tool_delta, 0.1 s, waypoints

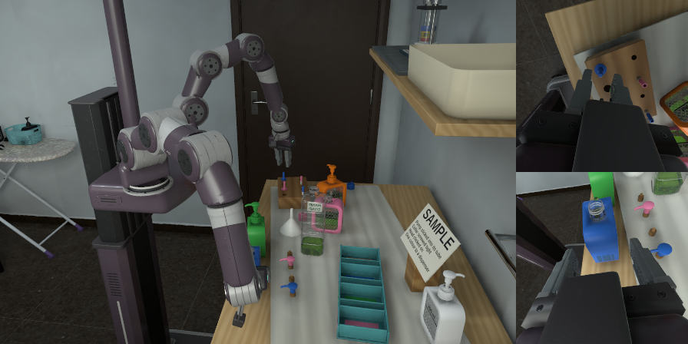R -42 632 822, 1 49 87, 100 0 -2, 80. L 90 605 1498, 9 98 16, 85 1 -53, 30. Base. Camera 742, -1 40 92, 100 3 0

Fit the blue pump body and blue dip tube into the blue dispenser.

R500500500500500500500 L500499500 B501500500
